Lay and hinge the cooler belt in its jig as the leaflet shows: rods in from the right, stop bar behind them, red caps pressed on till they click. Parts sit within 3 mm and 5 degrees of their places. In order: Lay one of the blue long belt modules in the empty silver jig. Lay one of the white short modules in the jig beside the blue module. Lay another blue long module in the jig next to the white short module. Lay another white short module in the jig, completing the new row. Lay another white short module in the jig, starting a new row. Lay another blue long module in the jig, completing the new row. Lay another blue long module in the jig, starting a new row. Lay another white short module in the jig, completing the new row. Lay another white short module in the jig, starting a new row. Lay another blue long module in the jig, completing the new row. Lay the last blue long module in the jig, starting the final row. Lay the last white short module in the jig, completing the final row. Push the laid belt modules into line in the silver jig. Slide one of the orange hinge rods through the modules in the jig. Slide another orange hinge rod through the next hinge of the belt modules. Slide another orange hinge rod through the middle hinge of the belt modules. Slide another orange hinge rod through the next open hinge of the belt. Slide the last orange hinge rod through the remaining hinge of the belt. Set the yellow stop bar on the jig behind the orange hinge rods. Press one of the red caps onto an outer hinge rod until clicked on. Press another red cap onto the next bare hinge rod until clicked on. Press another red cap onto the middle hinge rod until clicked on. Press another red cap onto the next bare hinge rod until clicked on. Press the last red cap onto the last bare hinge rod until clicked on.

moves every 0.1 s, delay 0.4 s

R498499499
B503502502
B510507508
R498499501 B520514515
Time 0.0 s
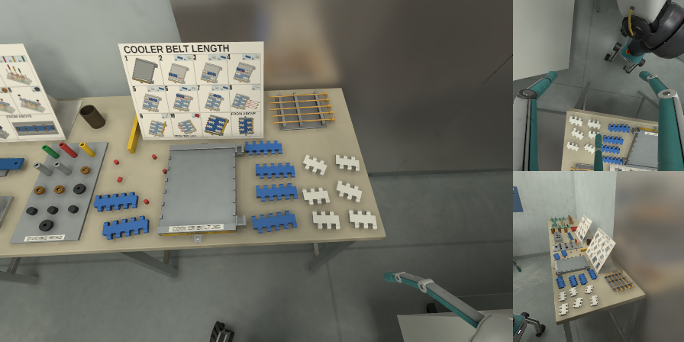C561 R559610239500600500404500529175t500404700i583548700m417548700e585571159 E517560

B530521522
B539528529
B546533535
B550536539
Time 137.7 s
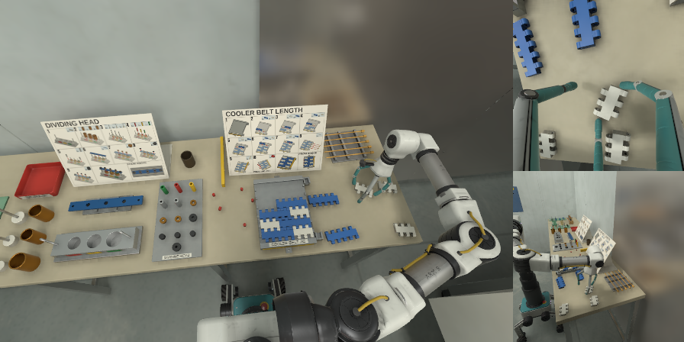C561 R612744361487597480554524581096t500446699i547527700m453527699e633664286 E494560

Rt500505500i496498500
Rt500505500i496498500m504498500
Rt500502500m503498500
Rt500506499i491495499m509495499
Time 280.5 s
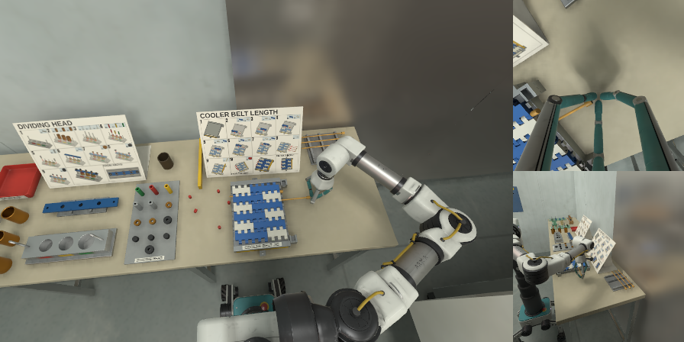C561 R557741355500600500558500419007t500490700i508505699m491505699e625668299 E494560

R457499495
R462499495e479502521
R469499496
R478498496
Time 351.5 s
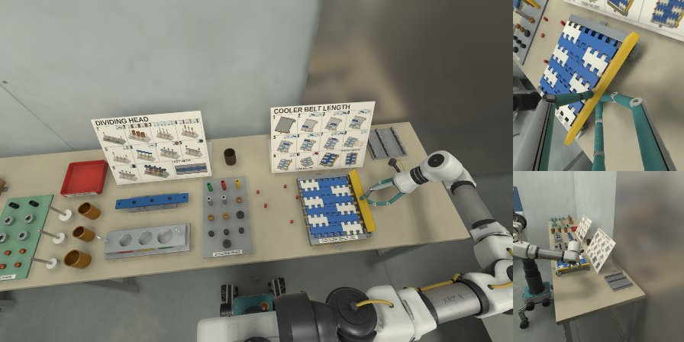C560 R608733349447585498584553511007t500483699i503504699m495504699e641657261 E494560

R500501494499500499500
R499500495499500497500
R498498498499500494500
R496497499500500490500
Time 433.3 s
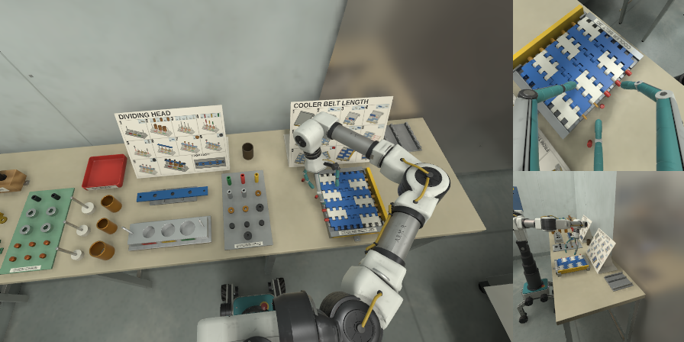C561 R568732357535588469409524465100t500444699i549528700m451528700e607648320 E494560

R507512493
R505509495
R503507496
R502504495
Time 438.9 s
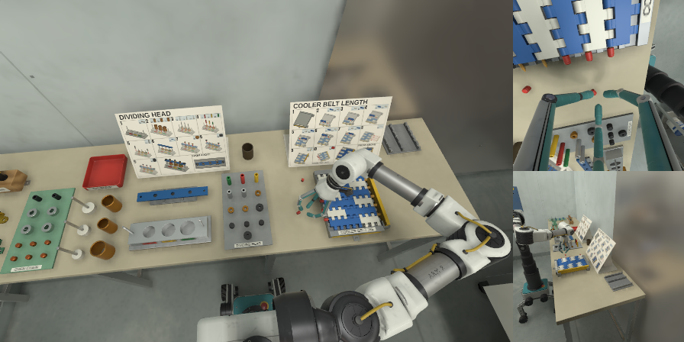C560 R548736339466594491454476415019t500484698i513507699m485509699e635658283 E494560

R498502499501499501500
hold
hold
hold
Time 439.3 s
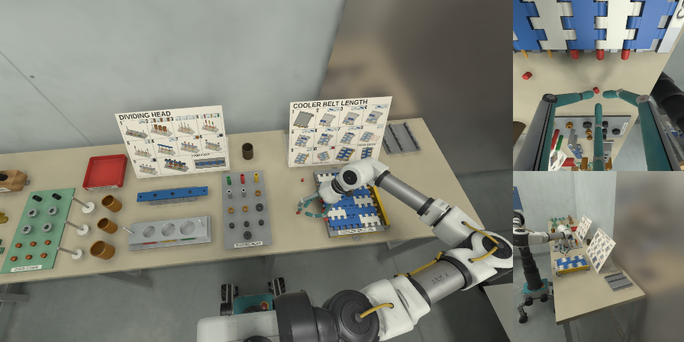C560 R547738340459591495464479409021t500483699i514508700m485508699e637659279 E494560

R498499499501499498500
R496499499502496496500
R492500499504492492500
R489501498506489489500
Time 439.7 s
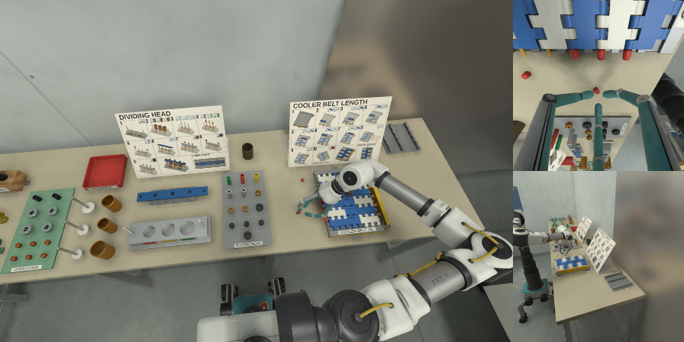C560 R547739340458591496464479409021t500482699i515508700m485508699e637659279 E494560

R487502498507486486500e488495527
R486502497507485485500e485492531
R486502498506484484500e483492534
R486502498505483484500
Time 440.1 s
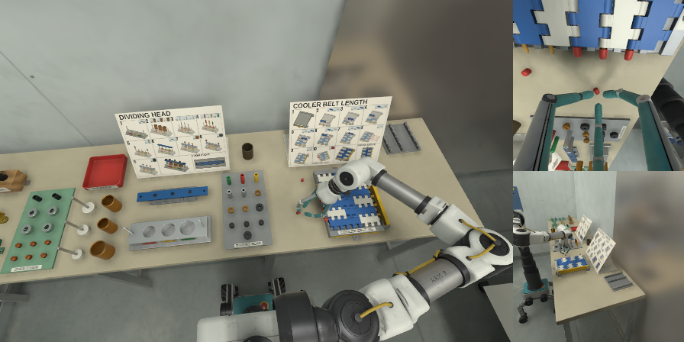C560 R546739340465594496469485406022t500482699i515508700m485508699e635659283 E494560

R486502498504483484500
R487502498504484484500
R489501498503488487500
R492500499502492491500
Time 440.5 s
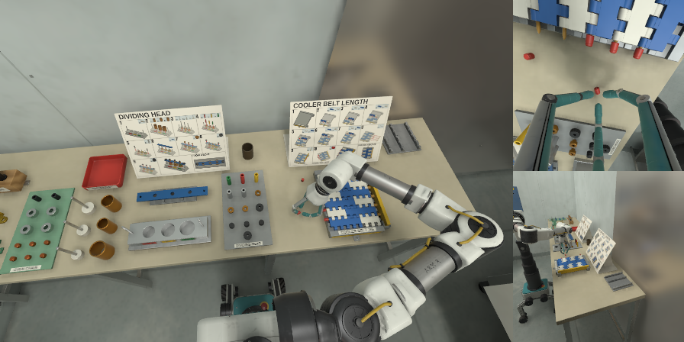C560 R543740340482598498485496401022t500482699i515508700m485508699e630656294 E494560

R496500498501495495500
hold
R499499498
hold
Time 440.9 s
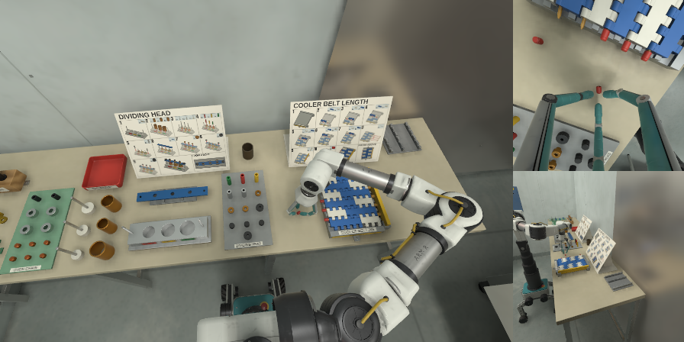C561 R541741339498600500500500400022t500482699i515508700m485508699e623654305 E494560

hold
R499503499500501500500
R499507499500502499500
R500512499499503499500
R499514499
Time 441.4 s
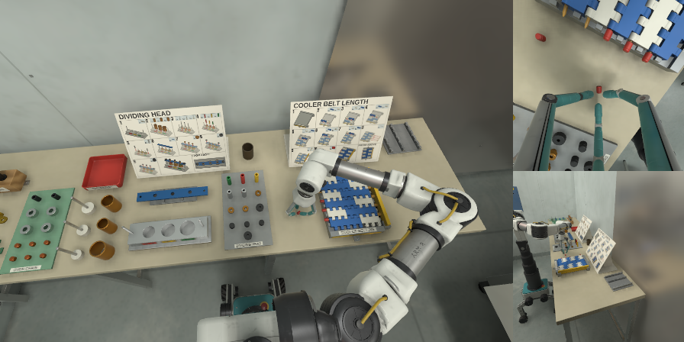C561 R541741339500600501503501400022t500482699i515508700m485508699e622654306 E494560

R500513499500502500500
R500510498
R500506498
hold
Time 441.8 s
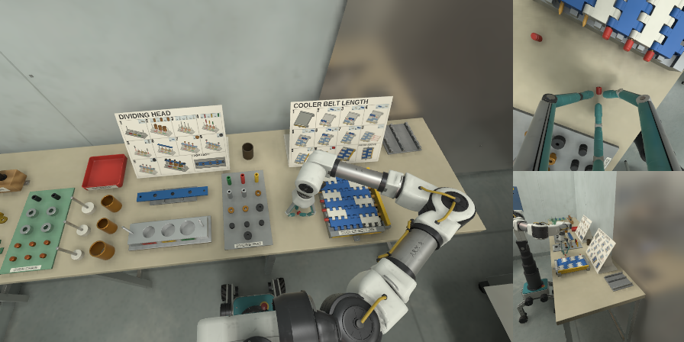C561 R541744339500600500500500400022t500482699i515508700m485508699e621655307 E494560

hold
Rt500503500i497499500m502499500
Rt500505500i495498500m504498500
Rt500505500
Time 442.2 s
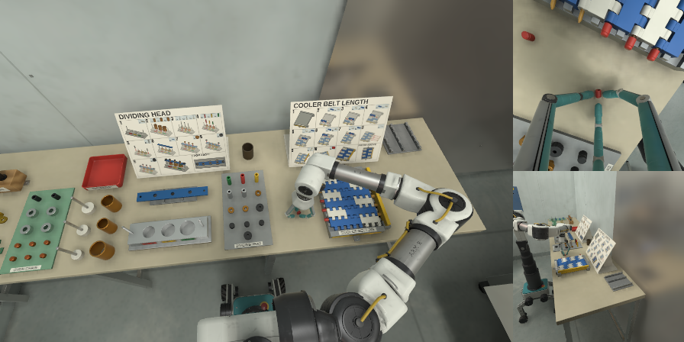C561 R541747339500600500499500400021t500482699i515508700m485508699e621657307 E494560

Rt500505500i496497500m504498500
Rt500501500i500499500m504498500
Rm504498500
Rt500499500m504498500
Rm504498500
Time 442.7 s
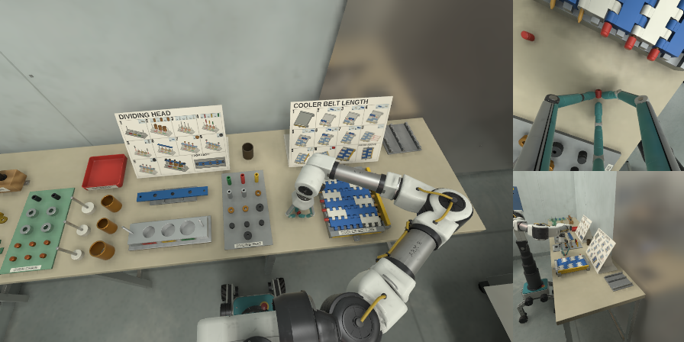C560 R541747339500600500499500400013t500487700i511507700m489506699e621657307 E494560

Rm504498500
Rt500501500m500499500
Rt500505498i494496498m504497498
Rt500506498i493495497m505497497
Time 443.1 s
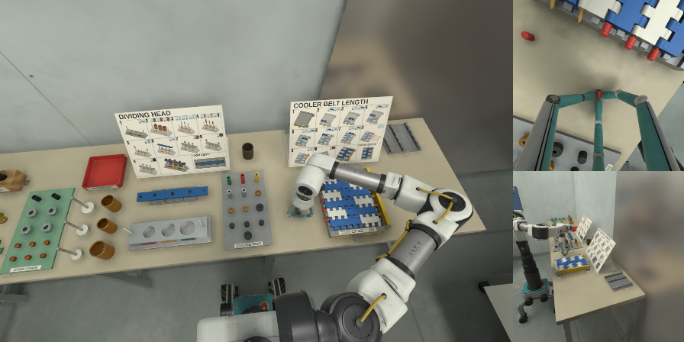C560 R541747339500600500499500400010t500487700i511507700m493504699e621657307 E494560

Rt500506498i492495497
Rt500504499i494496498m503499499
Ri496496499m502499500
hold
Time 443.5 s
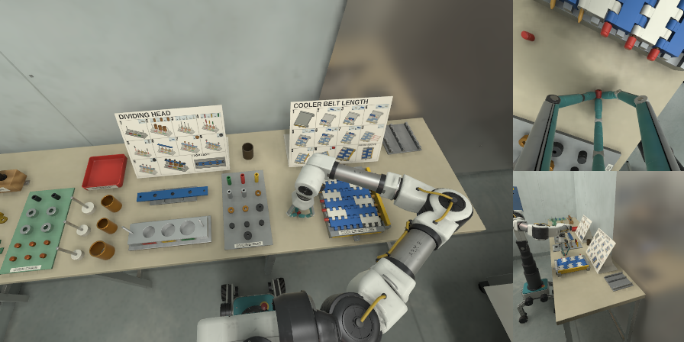C560 R541747339500600500499500400006t500488699i510507699m496502699e621657307 E494560

hold
R499496499m503499499
R499492500
R501486503500502500500
